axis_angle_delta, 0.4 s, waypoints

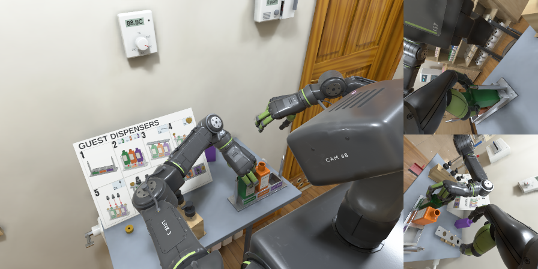R 444 -233 1152, 43 -1 -90, 31 94 14, 64, tips 15 7 124, 24 86 125, 7 86 125, -10 40 66, -21 39 59. L 402 -108 1012, 0 -46 -89, 100 0 0, 42, tips 15 -18 124, 24 -75 126, 6 -74 125, -10 -42 56, -22 -42 51. Base. Camera -63 295 1625, 73 -37 -58, -48 -87 -4

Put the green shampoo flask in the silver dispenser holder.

right position: 0.0 0.0 0.0; gripper: 6.4; thumb: 0.0 0.0 0.0; index: 0.0 0.0 0.0; middle: 0.0 0.0 0.0; ring: 0.0 0.0 -0.1; little: 0.0 0.0 0.0
left position: 0.0 0.0 0.0; rotation: 0.16 0.81 -0.57 0.1; gripper: 6.0; thumb: 0.0 0.9 0.0; index: 0.0 -0.9 0.0; middle: 0.0 -1.0 0.0; ring: 0.1 0.3 0.3; little: 0.0 0.1 0.4
base: 0.0 0.0 0.0
